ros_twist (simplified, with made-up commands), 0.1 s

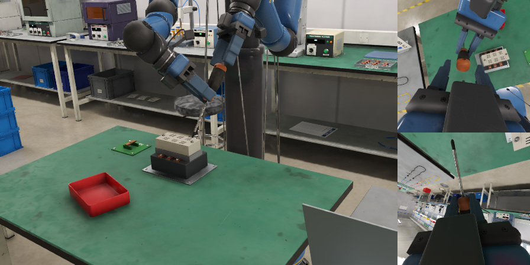R 647 26 250, -16 70 -70, -76 -54 -36, 27. L 587 58 325, 56 -27 -78, -69 -67 -26, 56. Base. Camera 1668 281 560, -90 -25 -36, -25 97 -5

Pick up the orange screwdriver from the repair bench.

right_twist: {linear: {x: 0.000, y: 0.000, z: 0.000}, angular: {x: 0.00, y: 0.00, z: 0.00}}
right_gripper: {position: 0.014}
left_twist: {linear: {x: 0.097, y: -0.046, z: -0.137}, angular: {x: 0.02, y: 0.05, z: 0.00}}
left_gripper: {position: 0.056}
cmd_vel: {linear: {x: 0.000, y: 0.000}, angular: {z: 0.00}}
